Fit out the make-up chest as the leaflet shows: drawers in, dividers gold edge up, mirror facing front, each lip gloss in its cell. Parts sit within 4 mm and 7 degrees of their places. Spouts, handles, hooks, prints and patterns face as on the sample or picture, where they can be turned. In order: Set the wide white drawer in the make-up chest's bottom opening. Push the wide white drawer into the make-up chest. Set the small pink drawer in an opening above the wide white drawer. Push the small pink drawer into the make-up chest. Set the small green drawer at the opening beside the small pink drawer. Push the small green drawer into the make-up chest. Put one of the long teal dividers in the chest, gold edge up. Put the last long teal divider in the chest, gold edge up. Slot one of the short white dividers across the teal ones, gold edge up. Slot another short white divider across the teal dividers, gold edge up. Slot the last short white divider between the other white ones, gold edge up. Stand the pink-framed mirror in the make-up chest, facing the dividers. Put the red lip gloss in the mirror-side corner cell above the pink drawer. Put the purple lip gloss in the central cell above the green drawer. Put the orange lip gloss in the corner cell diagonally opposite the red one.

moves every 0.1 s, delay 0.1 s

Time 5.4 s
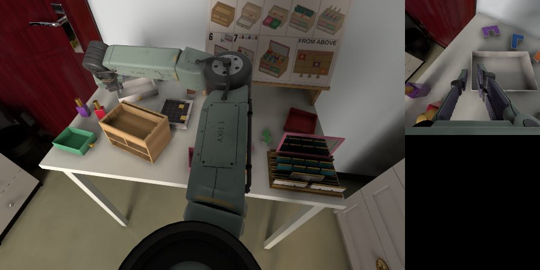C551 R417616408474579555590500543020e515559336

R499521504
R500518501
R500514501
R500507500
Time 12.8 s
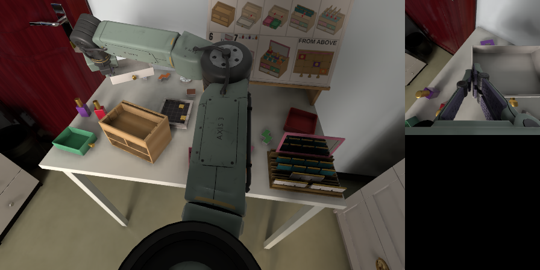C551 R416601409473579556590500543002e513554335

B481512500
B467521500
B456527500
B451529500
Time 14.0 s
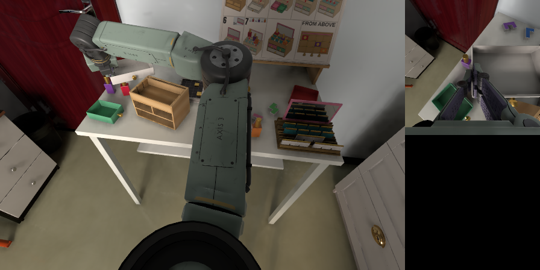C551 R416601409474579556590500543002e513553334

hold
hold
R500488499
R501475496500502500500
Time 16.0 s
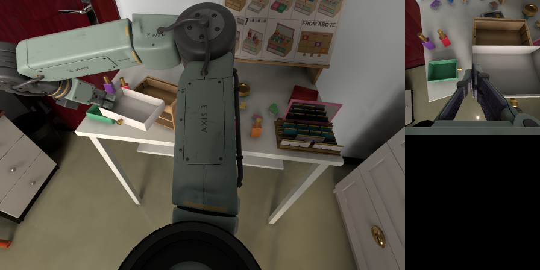C551 R430599365527579555590499457002e503538331

R502546504
R503538507
R504526508
R503517506
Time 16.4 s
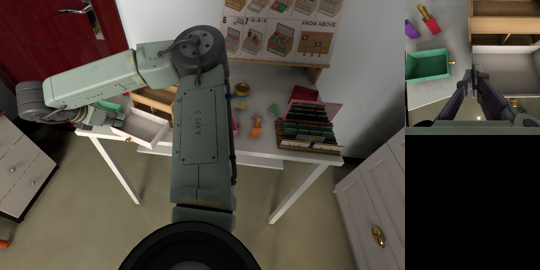C551 R431618365528579555589499455002e501548334

R502508503
hold
hold
hold
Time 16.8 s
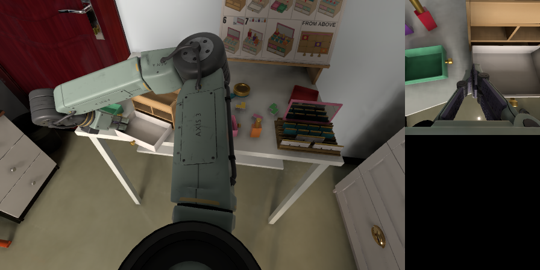C551 R432623367528579555589500455002e502550335

R501500503499500499500
R502501506
R503501507
R503500506
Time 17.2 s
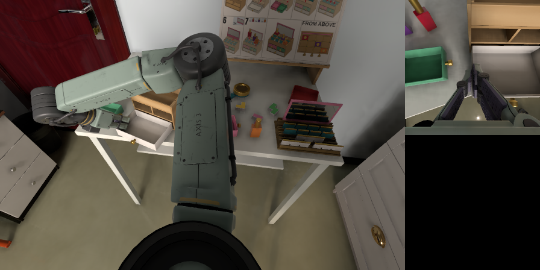C551 R432623368528579554589498455002e502550335

R503499506
R503500506
R502500504
hold
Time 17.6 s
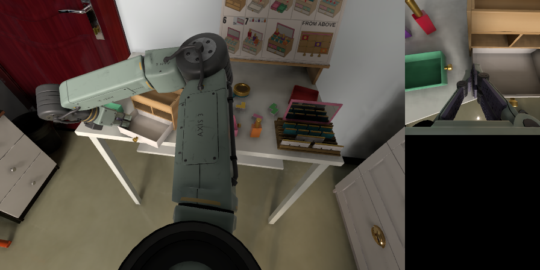C551 R434623371528579554589498455002e503550335

hold
R504500508
R508500516
R509500518
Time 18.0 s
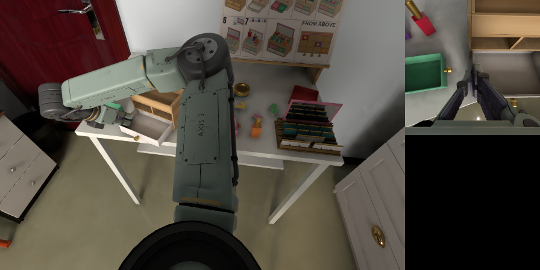C551 R435623373529579554589498455002e504550335

R507500514
R504500508
hold
hold
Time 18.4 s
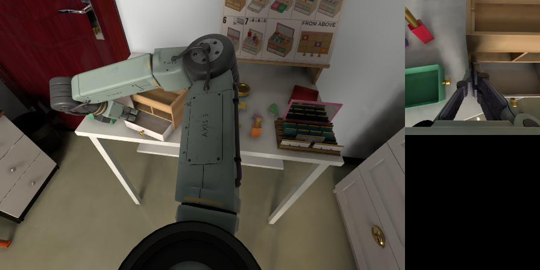C551 R437623378528579554589498455002e506551335

R500500500
R500500500500501500510
R500500500500501500507
hold
hold
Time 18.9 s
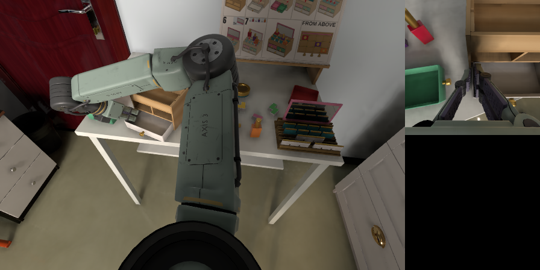C551 R437623378529579554589499455011e506551335

hold
hold
R499488499
R500477495500500500517
R505476482
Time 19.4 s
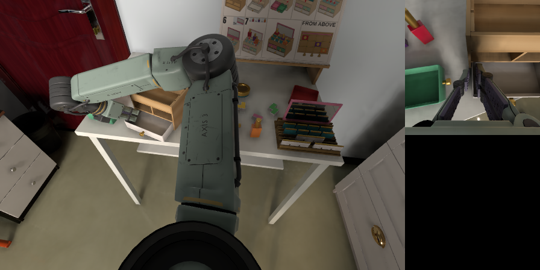C551 R437622378529579554589498455013e506550334

R511484468500499500500
R515495457
R517503453500500501500
R516512457
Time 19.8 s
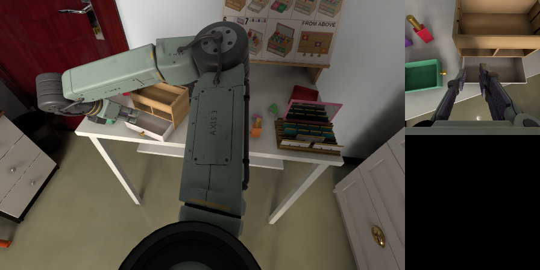C551 R440614366528579555590499456030e511544332

R514517467500500500500
R509521484
R505522496
R504515505
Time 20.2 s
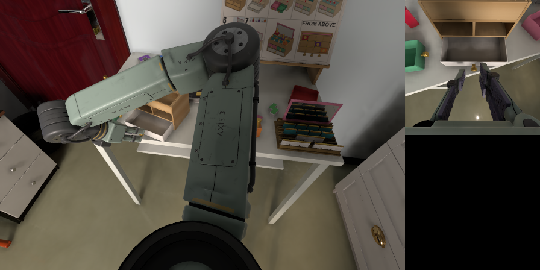C551 R446620353527579555590500456030e515545332

R505506510
R508501515
R509500519
R511500523
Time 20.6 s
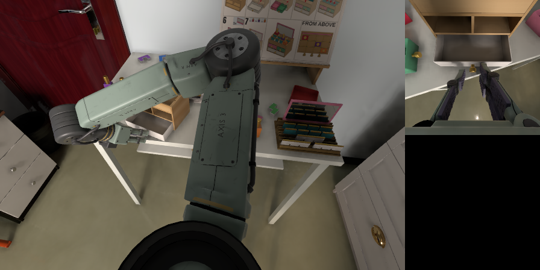C551 R448624356527579555590500456030e516547332

R511500523
R510500521
R509500517
R507500514
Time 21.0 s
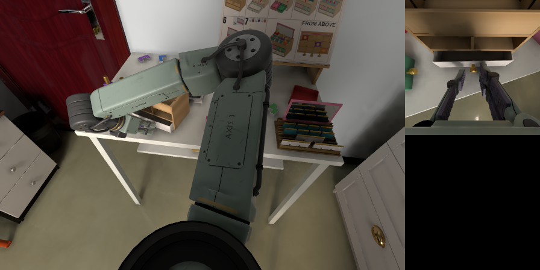C551 R452624365528579555590499455030e521547331

R505500509
R502500504
hold
hold
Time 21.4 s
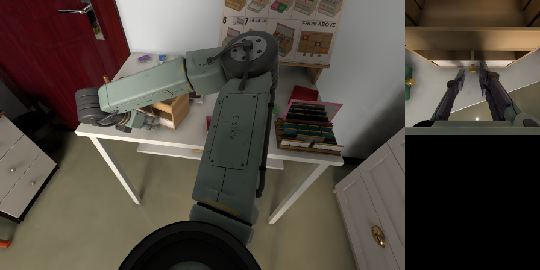C551 R455624370527579555590500456030e523548330

hold
R497495494
R494488488500499500490
R494475484499497500500
R498464485497495500500e511491493
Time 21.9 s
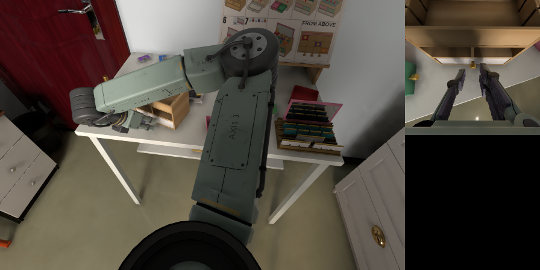C551 R453622367527579555590500456030e523546330

R506454491495492500500e525494489
R514451499493490499500e532491484
R520453504492487499500
R523461505492484500500
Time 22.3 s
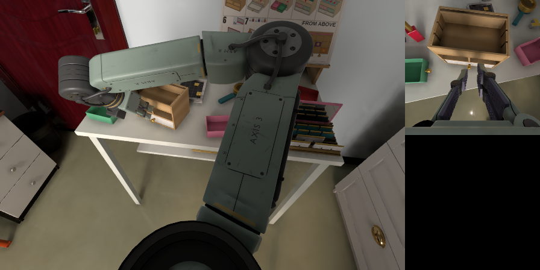C551 R455605363522582552594497466020e531542325

R524473506492483500500
R524483506493482500500
R523491506493482501500
R524496505493482501500
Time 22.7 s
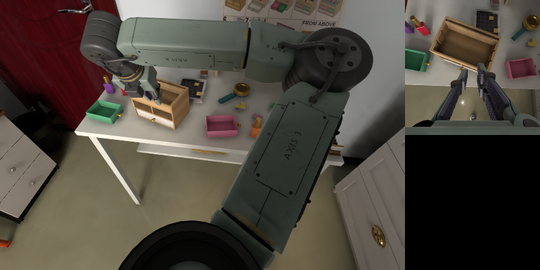C551 R466592366508589546600495493020e547541316

R524499505494482501500
R524500505495481502500
R524501505495481502500
R524502505496481502500e523517482
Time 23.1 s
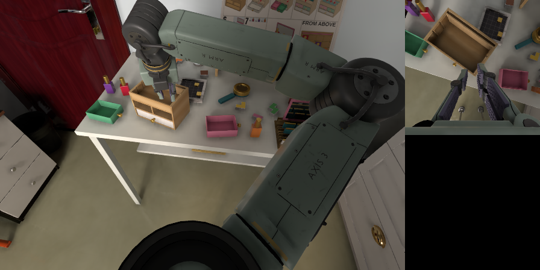C551 R476591368495592538598498520020e559548309

R523503505497481502500e521516482
R523503505497481503500e519519484
R524504505498481504500
R524506505498481504500
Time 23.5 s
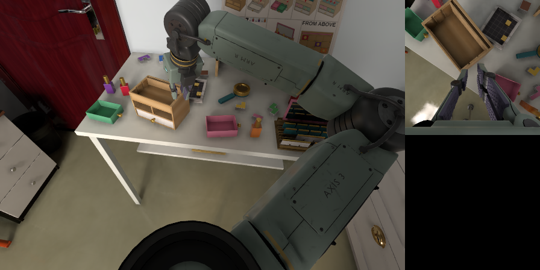C551 R485592370481593531589503545020e568556302

R524509505499481504500
R524511505500481504500
R523513504500481504500
R524513505501481505500
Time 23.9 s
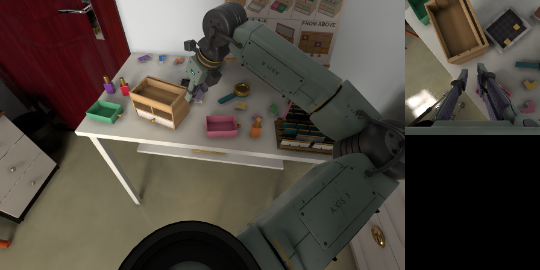C551 R494595371470592524576508565020e574567297

R524513505501481506500
R524513505502482506500
R524514505503482506500
R522513505504482506500
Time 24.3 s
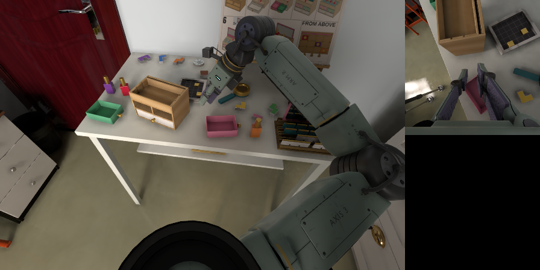C551 R504601373457589515555512583020e577578293

R523513505504482507500
R524513505504483507500
R524513505505484508500
R524514505506483508500
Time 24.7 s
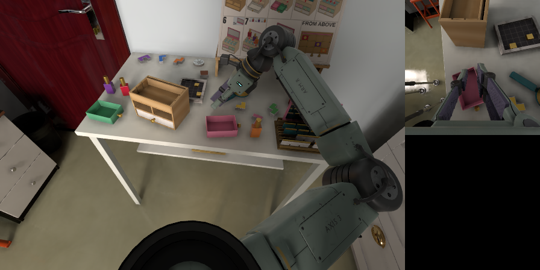C551 R515607376444583507528511595020e577587291

R523514504506484508500
R521513504506485508500
R519510504506487507500
R516509504505489506500
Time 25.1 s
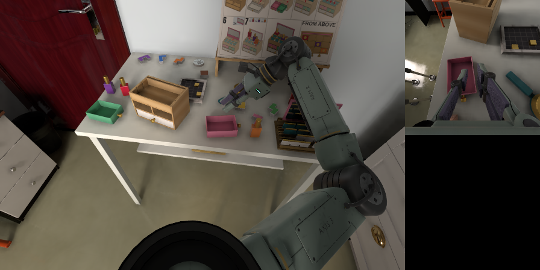C551 R524612377433574500506505600020e575594292

R511506503503492504500
R507504501502495503500
R504502500
hold
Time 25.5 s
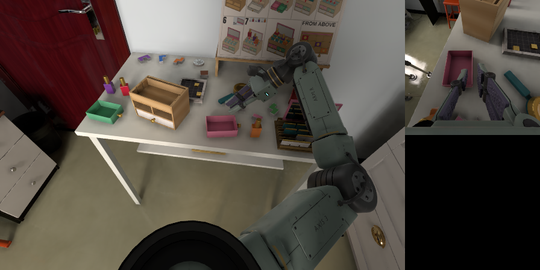C551 R528614378429571496495501600020e573596294

hold
hold
R496507500
R492514500
R493519500
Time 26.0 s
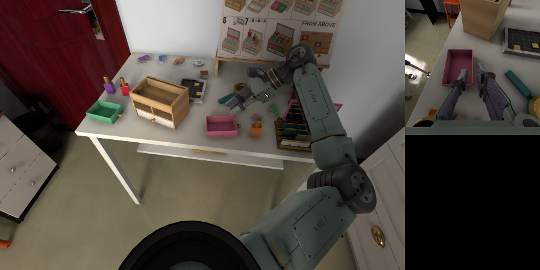C551 R528617378429571496495500600020e573596293

R497518500
R500516500
R500513500
R500507500
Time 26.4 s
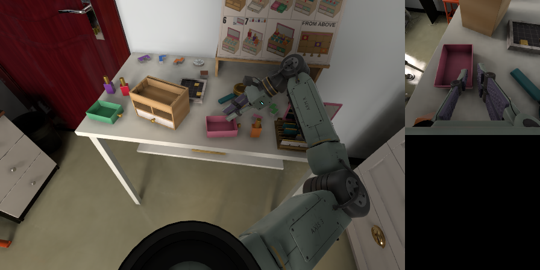C551 R526623378429571496495501600020e572601293

hold
hold
R500500500500500500480
hold
hold
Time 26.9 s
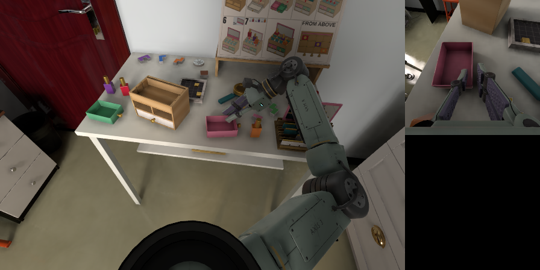C551 R526625378429571496495500600017e572601292

hold
hold
hold
hold
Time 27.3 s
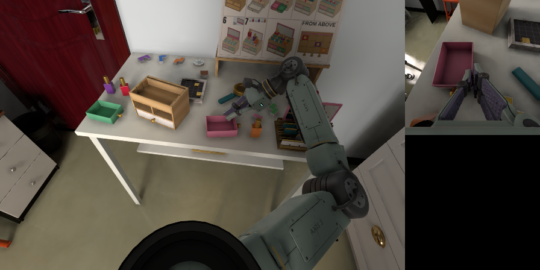C551 R526625378429571496495500600003e572601292

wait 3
R500489500
R499477499500501500500
R493464498501505500500
R487457496500510500500
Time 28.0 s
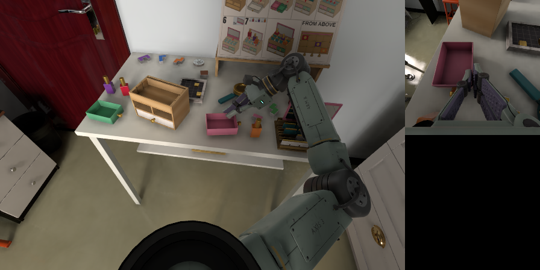C551 R526621378429571497496500600002e573599292

R481452494500514500500
R477449493500517500500
R475450492500518501500
R475454492500519501500
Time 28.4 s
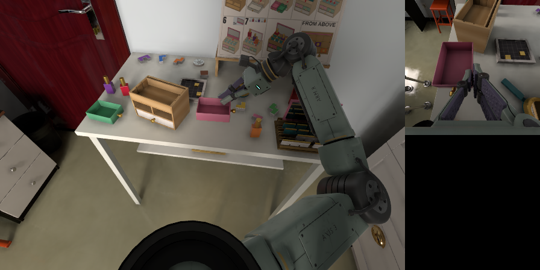C551 R519602376431571510514500599002e577594288

R474467492500519501500
R474480493500520501500
R474492493500520501500
R474497492500519501500
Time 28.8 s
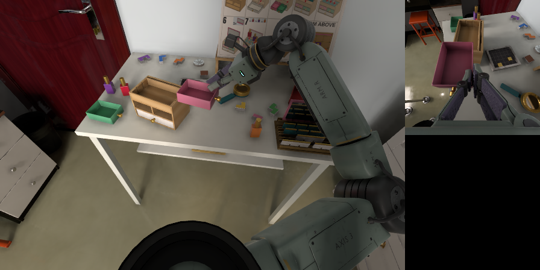C551 R508587373436571529541500591002e580588283

R474500491500519501500
R475500492500519500500
R474500492500519500500
R474500491499519501500
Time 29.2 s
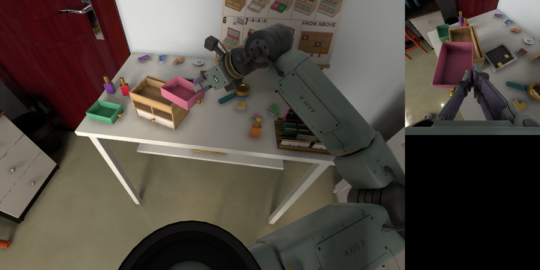C551 R498587370446571546564499576002e583583279

R474500491499519501500
R474500491500520501500
R473500491500520500500
R473500491500519500500
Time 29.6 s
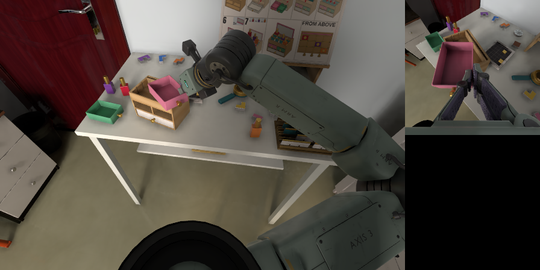C551 R487587366461571559583500556002e582573282

R473500491499519500500
R473500491499520501500
R473500491500520501500
R474500491500519500500
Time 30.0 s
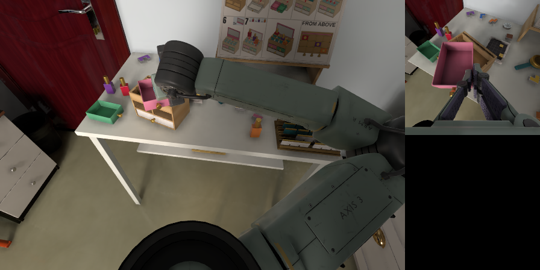C551 R476587362478571567595500531002e574559295

R473500491500519500500
R472500491500520500500
R472500491500520500500
R473500490500520500500
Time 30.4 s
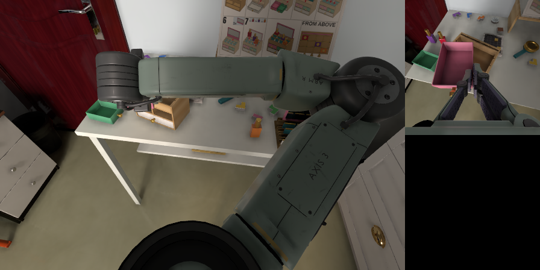C551 R465587359498571571600500504002e556546311

R472502490500520501500
R472505490500519501500
R472511489500519500500
R474519490500518500500
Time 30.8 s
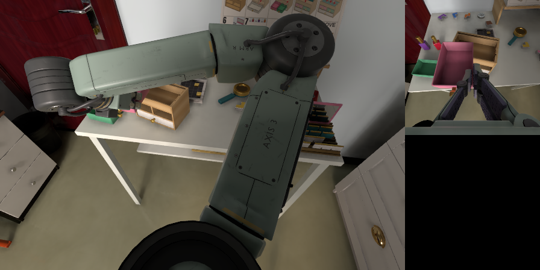C551 R453588355517571569597500476002e532538323

R480532493500514500500
R489542497500508500500
R497543502
R502536506500501501500
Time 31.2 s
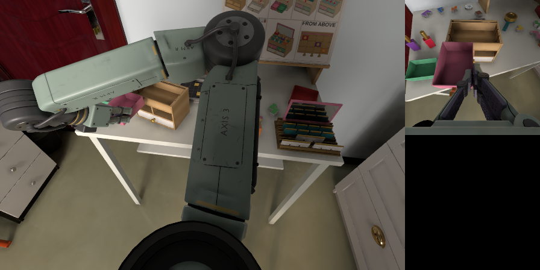C551 R445600352531570564590499456002e513541331

R504525507
R504517507
R502507505
hold
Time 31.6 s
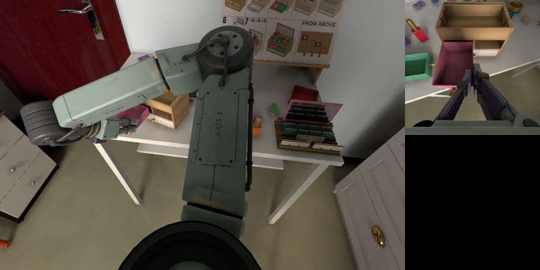C551 R446611354532570564590500455002e513547333

hold
hold
R502501503
R503501506500499500500
R503501506
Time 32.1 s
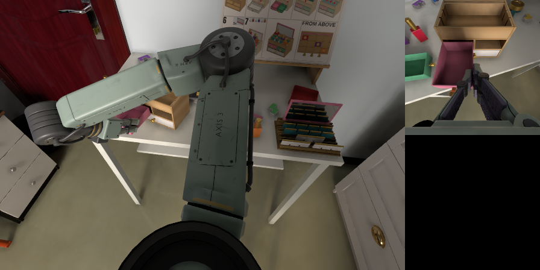C551 R446612355531571564590500456002e513547333

R502500505
R502500505
R503500506
hold
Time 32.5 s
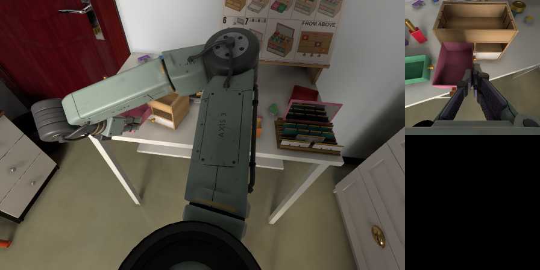C551 R447613358531571564590500456002e515547332

R501500502
hold
hold
R504500507
R507500515
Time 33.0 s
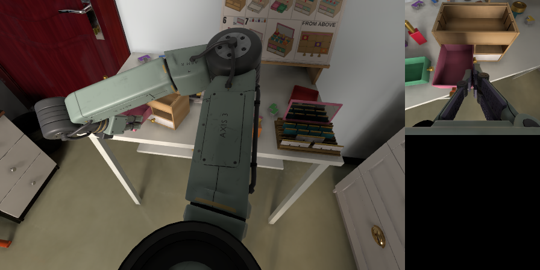C551 R448613359531571564590500456002e516547332

R510500520
R510500520
R508500516
R506499512
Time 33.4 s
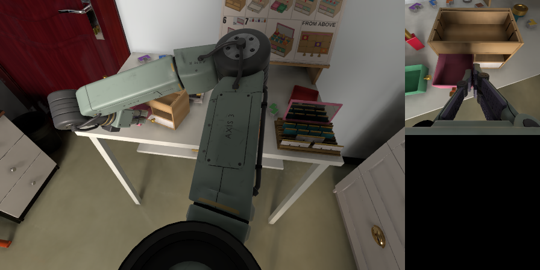C551 R452613366531571563590500456002e520547331

R504500507
hold
hold
hold
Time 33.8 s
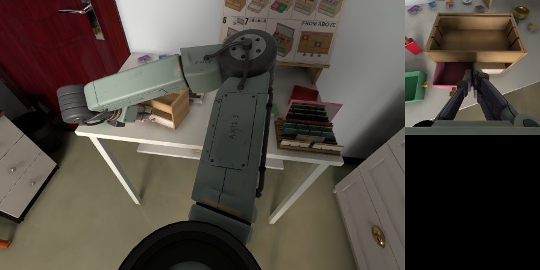C551 R453613369531571564590500456002e522547331

R499500500500500500510
R500500500500500500507
R500500500
hold
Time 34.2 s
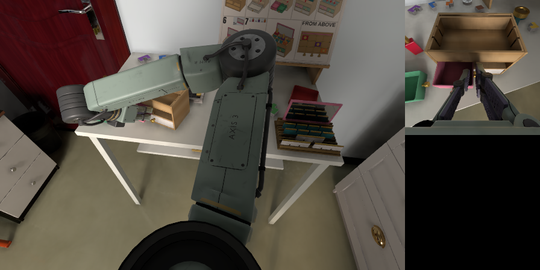C551 R453613369531571564590500456015e522547331

hold
hold
hold
hold
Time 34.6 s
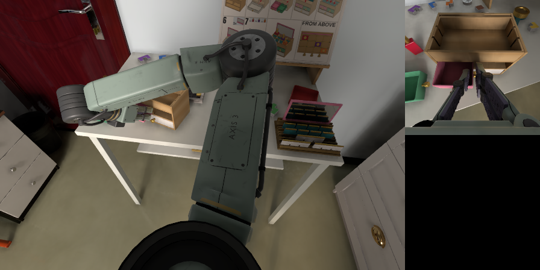C551 R453613369531571564590500456013e522547331

hold
R499489499
R497479497500500500527
R488478491
R477486485
